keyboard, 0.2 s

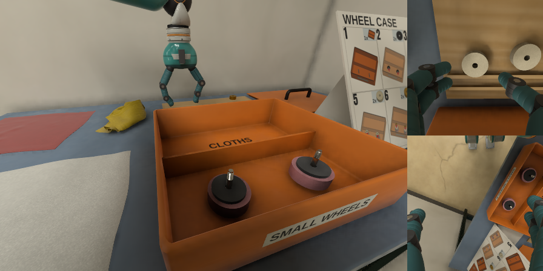R 189 -142 -18, 0 100 0, -71 0 71, 126, tips 0 -75 146, 12 74 147, -12 74 147. L -62 133 455, 0 100 1, 97 0 24, 60, tips 0 39 145, 12 -38 146, -12 -38 147. Base. Head 45 30. Camera 201, 0 50 87, 100 0 0

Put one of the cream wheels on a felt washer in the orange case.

L> d1 f15
